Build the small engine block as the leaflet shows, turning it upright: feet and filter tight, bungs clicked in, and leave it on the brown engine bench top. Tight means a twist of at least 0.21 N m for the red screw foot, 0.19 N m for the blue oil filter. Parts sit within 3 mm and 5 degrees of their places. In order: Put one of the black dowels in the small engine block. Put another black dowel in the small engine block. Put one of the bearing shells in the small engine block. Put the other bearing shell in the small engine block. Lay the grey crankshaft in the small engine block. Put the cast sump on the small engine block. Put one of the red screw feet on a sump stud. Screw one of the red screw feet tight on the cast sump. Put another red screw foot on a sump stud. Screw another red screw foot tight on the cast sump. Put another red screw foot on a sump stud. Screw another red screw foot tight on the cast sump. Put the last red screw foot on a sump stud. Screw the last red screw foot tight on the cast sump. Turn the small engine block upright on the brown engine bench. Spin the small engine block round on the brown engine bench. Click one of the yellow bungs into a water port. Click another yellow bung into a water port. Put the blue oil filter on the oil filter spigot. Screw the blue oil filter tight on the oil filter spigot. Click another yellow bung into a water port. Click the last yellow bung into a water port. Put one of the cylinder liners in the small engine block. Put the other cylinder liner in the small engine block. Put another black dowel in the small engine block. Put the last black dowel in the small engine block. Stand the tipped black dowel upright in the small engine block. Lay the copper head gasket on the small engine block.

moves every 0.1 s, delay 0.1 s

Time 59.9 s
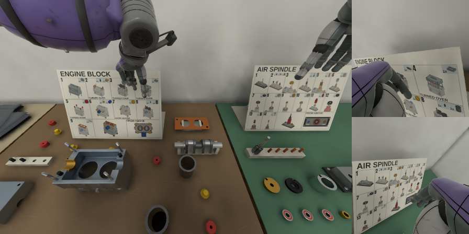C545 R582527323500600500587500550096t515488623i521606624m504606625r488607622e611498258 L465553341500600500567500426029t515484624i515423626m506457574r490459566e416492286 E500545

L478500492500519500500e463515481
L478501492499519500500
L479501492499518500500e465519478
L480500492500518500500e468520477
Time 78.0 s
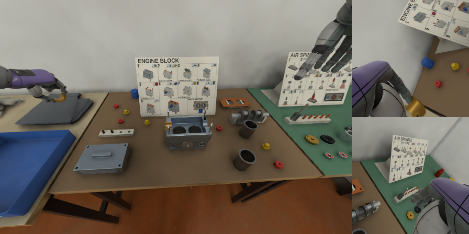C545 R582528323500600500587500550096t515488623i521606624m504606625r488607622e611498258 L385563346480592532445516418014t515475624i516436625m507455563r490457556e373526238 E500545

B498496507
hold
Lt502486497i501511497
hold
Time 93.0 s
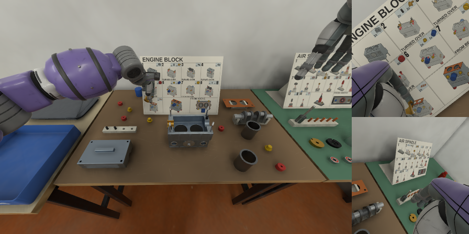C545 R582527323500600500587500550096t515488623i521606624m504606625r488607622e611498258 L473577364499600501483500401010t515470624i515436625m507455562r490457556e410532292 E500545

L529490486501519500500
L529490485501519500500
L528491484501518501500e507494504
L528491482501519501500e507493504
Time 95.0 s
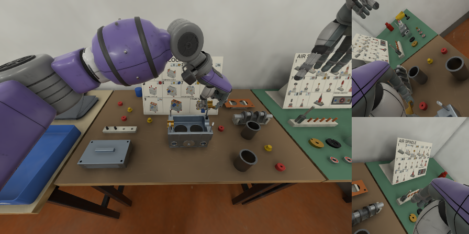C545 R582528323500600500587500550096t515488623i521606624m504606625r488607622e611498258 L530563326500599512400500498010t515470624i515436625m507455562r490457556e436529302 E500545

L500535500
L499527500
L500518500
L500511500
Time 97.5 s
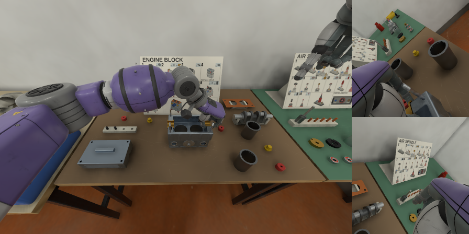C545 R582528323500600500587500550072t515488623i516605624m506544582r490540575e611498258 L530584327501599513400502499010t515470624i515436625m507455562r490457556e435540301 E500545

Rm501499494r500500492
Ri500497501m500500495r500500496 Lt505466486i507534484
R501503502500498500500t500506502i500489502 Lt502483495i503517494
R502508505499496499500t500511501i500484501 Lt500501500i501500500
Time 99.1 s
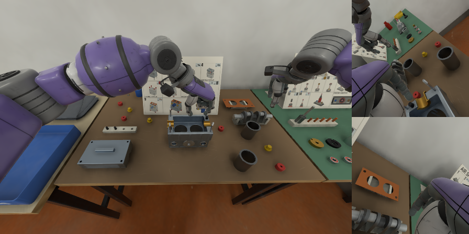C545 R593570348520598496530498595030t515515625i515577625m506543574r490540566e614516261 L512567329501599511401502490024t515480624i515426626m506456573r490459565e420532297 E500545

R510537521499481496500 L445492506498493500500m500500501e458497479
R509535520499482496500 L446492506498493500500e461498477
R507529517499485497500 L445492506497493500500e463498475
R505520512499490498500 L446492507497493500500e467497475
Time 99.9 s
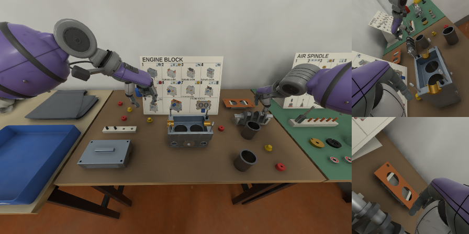C545 R598587357527596500499500600030t515516625i515577625m506543574r490540566e612521266 L468560333500600506404502471024t515480624i515426626m506456574r490460566e393530279 E500545

L446493506498493501500e482495477
L446493507498493501500e484494478
L445492507498493500500e487495481
L446492506497493500500e490497484
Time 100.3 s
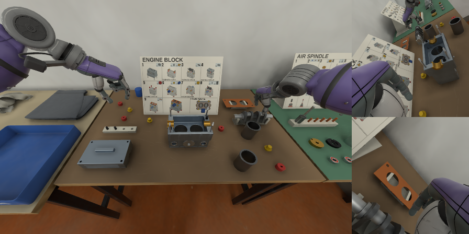C545 R598587357527596500499500600030t515516625i515577625m506543574r490540566e612521266 L442557336500600503408501460024t515480624i515426626m506456574r490460566e383528267 E500545

L447492506498493500500e492495487
L448493506498494500500
L459494505499495500500
L471495503499496501500
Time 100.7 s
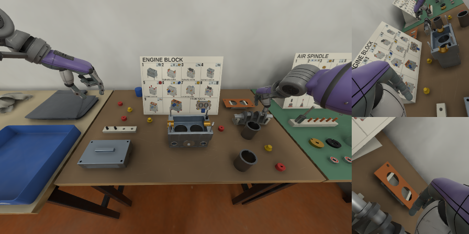C545 R598587357527596500499500600030t515516625i515577625m506543574r490540566e612521266 L423554338501600501412501452024t515480624i515426626m506456574r490460566e381527263 E500545

L485498502499498501500
L495499501
hold
hold
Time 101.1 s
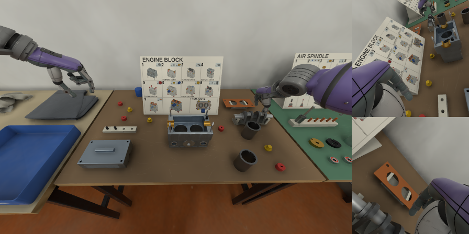C545 R598587357527596500499500600030t515516625i515577625m506543574r490540566e612521265 L417553339500600500413500450024t515480624i515426626m506456574r490460566e380527262 E500545

hold
R500503500
R499507501
R497512501
R495517501500500499500
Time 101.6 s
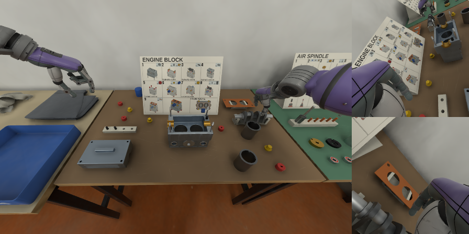C545 R597589358527596500499500600030t515516625i515577625m506543574r490540566e612522266 L417553339500600500413500450024t515480624i515426626m506456574r490460566e381527262 E500545

R496521501
R498522501
R499520500
R500517500
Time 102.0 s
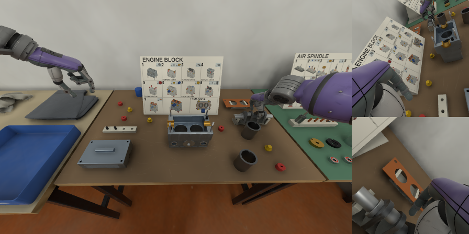C545 R596597358528596500499500600030t515516625i515577625m506543574r490540566e611525268 L417553339500600500413500450024t515480624i515426626m506456574r490460566e381527262 E500545

R500512500
R500508500
R500504500
hold
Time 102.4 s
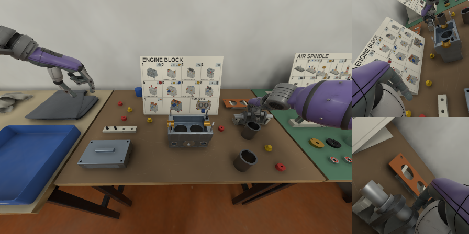C545 R596602358528596500499500600030t515516625i515577625m506543574r490540566e610527269 L417553339500600500413500450024t515480624i515426626m506456574r490460566e381527262 E500545

hold
hold
Rt500506500i500495500
hold
Rt500506500i500495500
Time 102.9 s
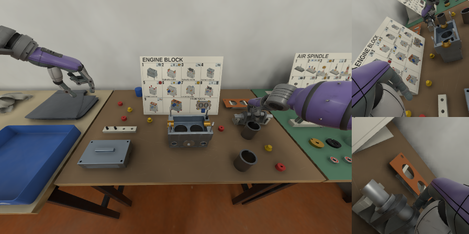C545 R596603358528596500499500600024t515520625i515574625m506543574r490540566e610527269 L417553339500600500413500450024t515480624i515426626m506456574r490460566e381527262 E500545

Rt500505500i500495500
Rt500505500i500495500
Rt500505500i500495500
Rt500505500i500495500
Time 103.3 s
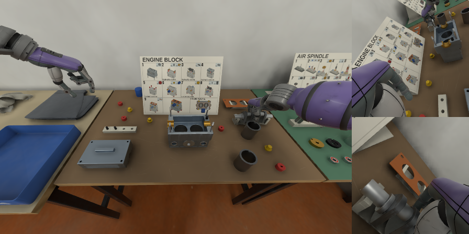C545 R596603358528596500499500600017t515525625i516569625m506543574r490540566e610527269 L417553339500600500413500450024t515480624i515426626m506456574r490460566e381527262 E500545

Rt500506500i500495500
Rt500506500i500495500
Rt500508498i500493498r500500499
Rt502521492i503479492m500500497r500500497
R500500500t504534485i506467485
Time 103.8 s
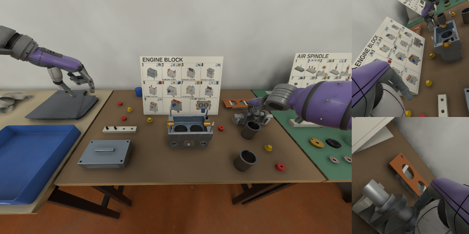C545 R596602358528596500499500600011t515529625i515566626m506543574r490540566e610527269 L417553339500600500413500450024t515480624i515426626m506456574r490460566e381527262 E500545

R500498500t504536483i506465483m500500497r500500497
R500495500t504536483i507464483m500500497r500500497
R500490500m500500497r500500497
R499483500m500500497r500500497e501492499
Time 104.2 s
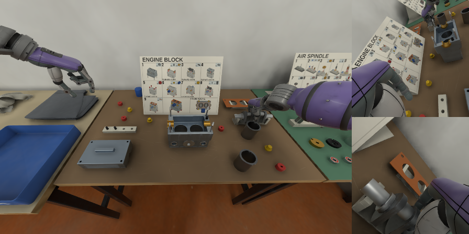C545 R596603358528596500499500600009t516531624i516565625m506544571r490540563e610527269 L417553339500600500413500450024t515480624i515426626m506456574r490460566e380527262 E500545

R499477501i507463482m500500497r500500497e502488496
R499475501
R498474500m500500497r500501497
R498480500
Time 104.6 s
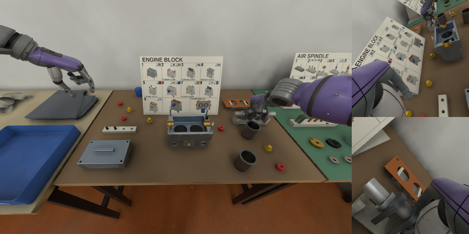C545 R596596358528596500499500600009t517531624i515565625m506544567r490540559e611524268 L417553339500600500413500450024t515480624i515426626m506456574r490460566e380527262 E500545

R498487500t502535484m500500497
Rm500501498r500501499
R499495500
hold
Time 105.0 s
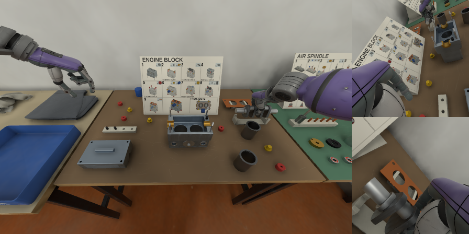C545 R596593358528596500499500600009t517531624i515565625m507544564r490541557e611523267 L417553339500600500413500450024t515480624i515426626m506456574r490460566e380527261 E500545

Rm500501499r499501499
hold
hold
R498495499
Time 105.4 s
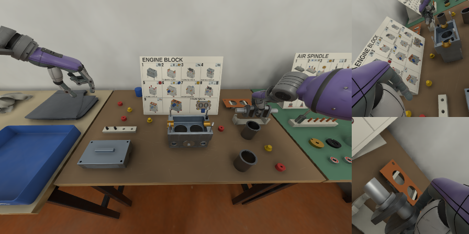C545 R596593358528596500499500600010t517531624i515565625m507545563r489543556e611523267 L417553339500600500413500450024t515480624i515426626m506456574r490460566e380527261 E500545

hold
hold
R499494499
hold
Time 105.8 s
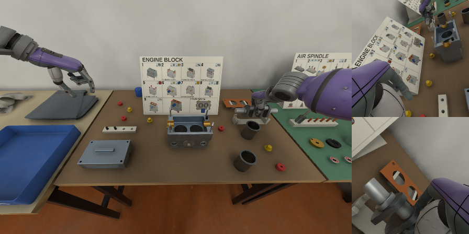C545 R596593358528596500499500600010t517531624i515565625m507545562r489543555e611523267 L417553339500600500413500450024t515480624i515426626m506456574r490460566e380527261 E500545

R499494499t501535484
R498488499
R495480497
R484473490
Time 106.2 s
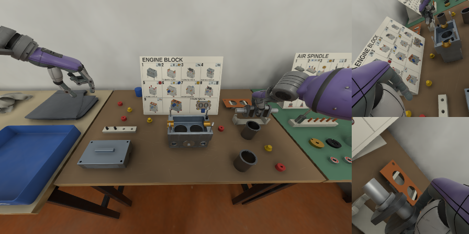C545 R596592358528596500499500600010t516531624i515565625m507545562r489543555e611523267 L417553339500600500413500450024t515480624i515426626m506456574r490460566e380527261 E500545

R471472480500499500500
R461474473e502490494
R456477470500499501500e501490496
R455479470e499492500
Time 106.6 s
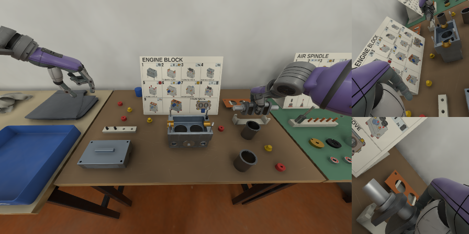C545 R585582351528596501498500600010t515531624i515565625m507545562r489543555e613520264 L417553339500600500413500450024t515480624i515426626m506456574r490460566e380527261 E500545

R455480469e496491504
R454480472499499500500e492489510
R451480474e487486516
R450478480e481482522
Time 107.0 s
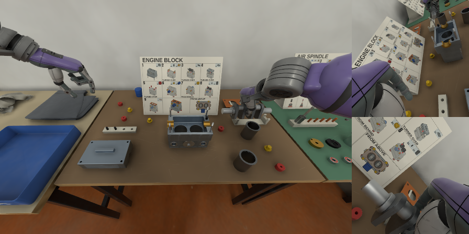C545 R564575337527596501497500600010t515531624i515565625m507545562r489543555e610515267 L417553339500600500413500450024t515480624i515426626m506456574r490460566e380527262 E500545

R448479484e475480527
R447479489500499501500e468481530
R446480492e465482530
R447480495499499500500e461481529
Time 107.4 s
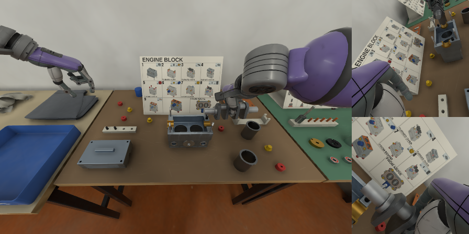C545 R545568332527596501496500600010t515531624i515565625m507545562r489543555e602509276 L417553339500600500413500450024t515480624i515426626m506456574r490460566e380527262 E500545

R446480497e457483528
R447482497e454485525
R449488496500499501500e455488521
R463508497e467501517
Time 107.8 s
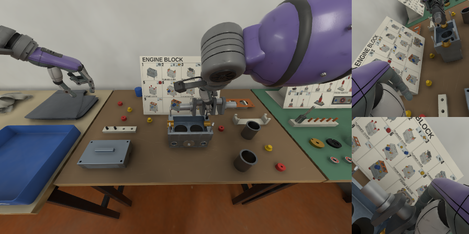C545 R520561330527596500495501600010t515531624i515565625m507545562r489543555e579501290 L417553339500600500413500450024t515480624i515426626m506456574r490460566e381527261 E500545

R479528498e479513514
R493535499e489517510
R498528500e496514506
R500517499t501535484i507463481e498509503
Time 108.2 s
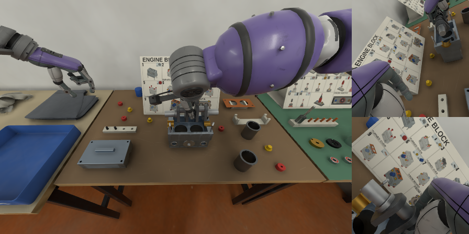C545 R511573329526596500495501600010t515531624i515565625m507545562r489543555e573508295 L417553339500600500413500450024t515480624i515426626m506456574r490460566e380527261 E500545

R500508499e499504501
R499501499e498502501
hold
hold
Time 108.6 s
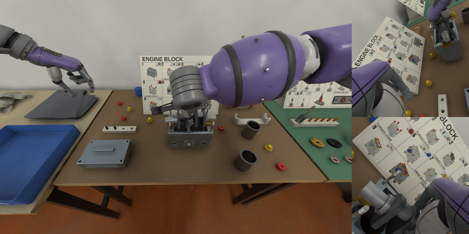C545 R512578329526596500495501600010t514531624i516565626m507545562r489543555e573510296 L417553339500600500413500450024t515480624i515426626m506456574r490460566e381527262 E500545

hold
hold
hold
R500495500t505534484
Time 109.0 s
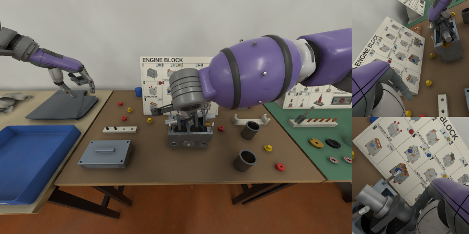C545 R512578329526596501495501600010t512531624i516565626m507545562r489543555e573510296 L417553339500600500413500450024t515480624i515426626m506456574r490460566e381527261 E500545

R501495500
hold
hold
hold
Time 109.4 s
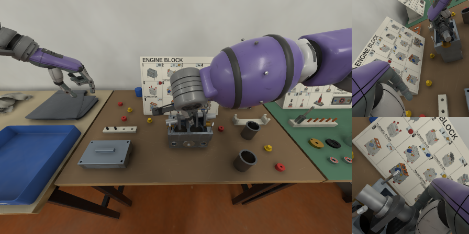C545 R512578330526597501495501600010t513531624i516565626m507545562r489543555e573510296 L417553339500600500413500450024t515480624i515426626m506456574r490460566e380527261 E500545

R498499499502508501500t506534484
R497503499503514503500
R497507499502512502500e489506505
R499506500501505501500e493505503
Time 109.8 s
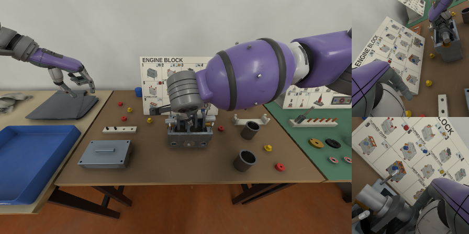C545 R511580329524597500505499600010t514531624i516565626m507545562r489543555e571512297 L417553339500600500413500450024t515480624i515426626m506456574r490460566e380527262 E500545

R499506499e497502501
R500504500e497503501
R500503498e497504501
Re499499500
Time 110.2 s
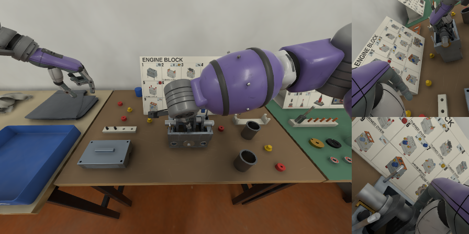C545 R511584329523597499509499600010t513531624i516565626m507545562r489543555e569514298 L417553339500600499413500450024t515480624i515426626m506456574r490460566e380527262 E500545

Rt506535484
hold
R500500499t505527490i504471488
Rt502509497i501490497
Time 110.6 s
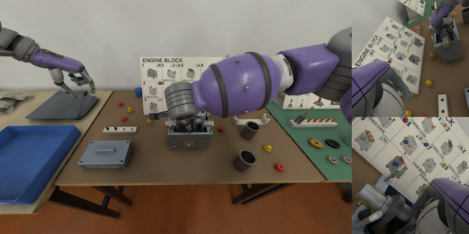C545 R511585329523597500509498600010t513531624i516565626m507545562r489543555e570515298 L417554339500600500413500450024t515480624i515426626m506456574r490460566e380527261 E500545

Rt500499500i500501500
Rt500499500i501501500
Rt500498500i500501500
R500500500t500498500i500501500
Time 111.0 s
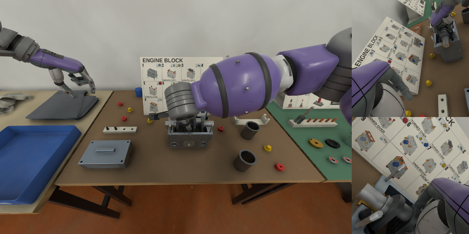C545 R511585330523597500509498600013t513529624i516568626m507545562r489543555e570515298 L417554339500600500413500450024t515480624i515426626m506456574r490460566e380527262 E500545

Rt501493500i501504500m500499502r500499502
Rt501490500i500510499m500498506r500499505
Rt501491500i499508499m500498507r501497506
Rt501495500i499503500m500499507r501498507
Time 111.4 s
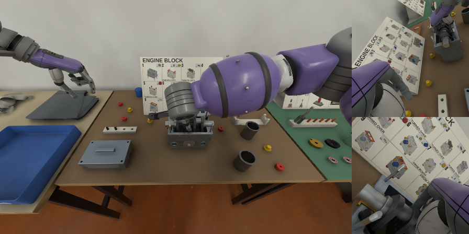C545 R511585330523597500509498600021t514523624i517572626m507544565r489542557e570515298 L417554339500600500413500450024t515480624i515426626m506456574r490460566e380527262 E500545

Ri499499500m500500506r501499505
Rr500500504
R500499500m500500503
R500496500
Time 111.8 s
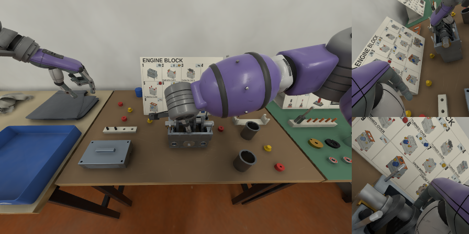C545 R511585330523597500509498600027t514518624i515576625m507543573r490540565e570515298 L417554339500600500413500450024t515480624i515426626m506456574r490460566e380527262 E500545

R500491500e500491498
R500484500
R500477499
R500470500
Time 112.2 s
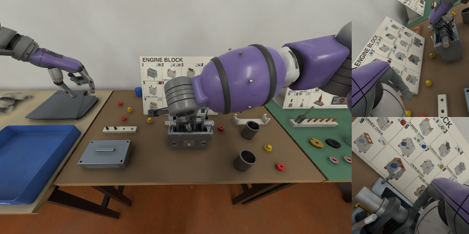C545 R511581329523597500509498600027t514518624i515575625m507543574r490540566e570512297 L417553339500600500413500450024t515480624i515426626m506456574r490460566e381527262 E500545

R500468500
R500467500
R500468500e501481493
R500473500
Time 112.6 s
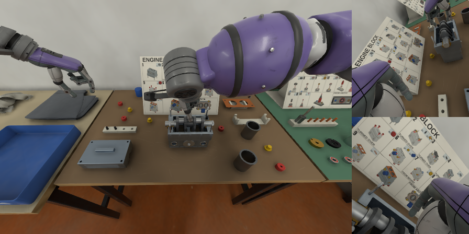C545 R511568329523597500509498600027t514518624i515575625m507543574r490540566e572505295 L417553339500600500413500450024t515480624i515426626m506456574r490460566e381527262 E500545

R500482500
R500492501
hold
R500500500
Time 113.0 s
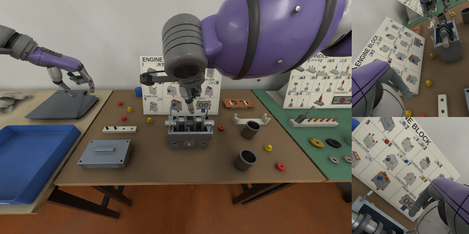C545 R511559329523597500509498600027t514518624i515575625m507543574r490540566e572500293 L417553339500600500413500450024t515480624i515426626m506456574r490460566e381527262 E500545

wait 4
R500501501
hold
hold
hold
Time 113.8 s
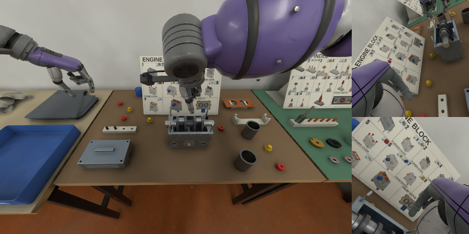C545 R511559330523597500509498600027t514518624i515575625m507543574r490540566e572500293 L417553339500600500413500450024t515480624i515426626m506456574r490460566e381527262 E500545

B500502500
B500509500
B500517501
B500524502
B500527502
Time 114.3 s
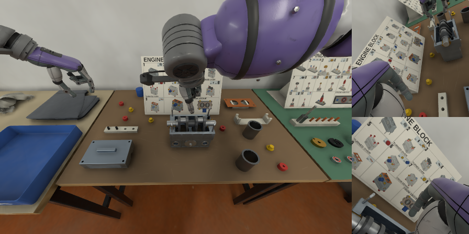C545 R511559329523597500509498600027t514518624i515575625m507543574r490540566e570500293 L417553339500600500413500450024t515480624i515426626m506456574r490460566e379527262 E500545

B500526501
R501500500500501500500 B500521501
B500512501
hold
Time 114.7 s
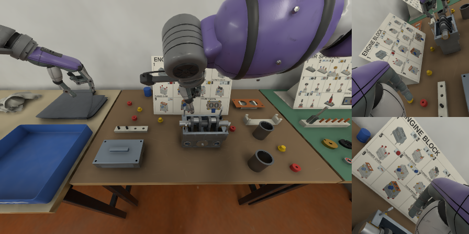C545 R511559329523597500510498600027t514518624i515575625m507543574r490540566e572500293 L418553339500600500413500450024t515480624i515426626m506456574r490460566e381527262 E500545

hold
hold
hold
hold
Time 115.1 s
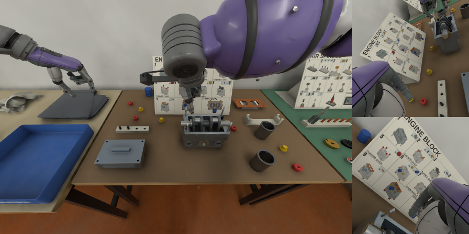C545 R511559329523597499510498599027t514518624i515575625m507543574r490540566e571500293 L417553339500600500413500450024t515480624i515426626m506456574r490460566e380527262 E500545

hold
R500500500
hold
hold
